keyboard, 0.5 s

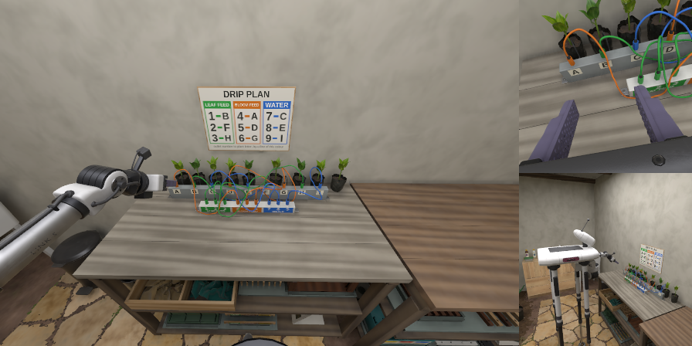R -332 367 473, 2 63 78, 100 0 -3, 60. Base. Head 0 34. Camera 1434, 0 57 83, 100 0 0

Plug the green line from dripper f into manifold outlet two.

esc
